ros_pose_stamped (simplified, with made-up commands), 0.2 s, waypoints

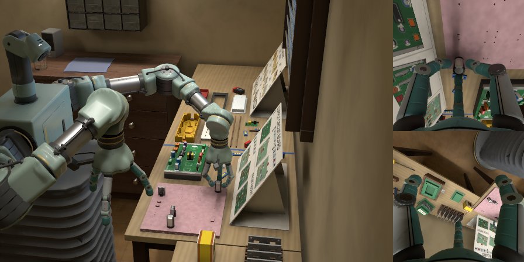R 386 -320 318, 0 0 -100, 0 100 0, 142, tips 0 -82 147, 71 41 147, -71 41 147. L 583 208 41, 0 0 -100, -87 -50 0, 32, tips 0 24 146, 21 -12 147, -20 -12 147. Base. Camera 708 -1236 984, -12 88 -46, 99 14 0
right_pose: {position: {x: 0.3858, y: -0.3196, z: 0.3177}, orientation: {x: 0.000, y: -1.000, z: -0.001, w: 0.001}}
right_gripper: {position: 0.1421}
right_thumb: {thumb_x: 0.0000, thumb_y: -0.0818, thumb_z: 0.1467}
right_index: {index_x: 0.0707, index_y: 0.0408, index_z: 0.1467}
right_middle: {middle_x: -0.0707, middle_y: 0.0408, middle_z: 0.1467}
left_pose: {position: {x: 0.5829, y: 0.2083, z: 0.0409}, orientation: {x: 0.865, y: -0.502, z: 0.001, w: 0.001}}
left_gripper: {position: 0.0317}
left_thumb: {thumb_x: 0.0000, thumb_y: 0.0241, thumb_z: 0.1463}
left_index: {index_x: 0.0205, index_y: -0.0122, index_z: 0.1469}
left_middle: {middle_x: -0.0204, middle_y: -0.0119, middle_z: 0.1469}
base: {forward: 0.0000, left: 0.0000, turn_left: 0.000}

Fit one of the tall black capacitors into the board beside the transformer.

right_pose: {position: {x: 0.3858, y: -0.3195, z: 0.3178}, orientation: {x: 0.000, y: -1.000, z: 0.000, w: 0.001}}
left_pose: {position: {x: 0.5827, y: 0.2082, z: 0.0405}, orientation: {x: 0.864, y: -0.503, z: 0.003, w: 0.001}}
left_gripper: {position: 0.0209}
left_thumb: {thumb_x: 0.0000, thumb_y: 0.0201, thumb_z: 0.1473}
left_index: {index_x: 0.0155, index_y: -0.0093, index_z: 0.1469}
left_middle: {middle_x: -0.0154, middle_y: -0.0089, middle_z: 0.1469}
base: {forward: 0.0005, left: -0.0003, turn_left: 0.000}
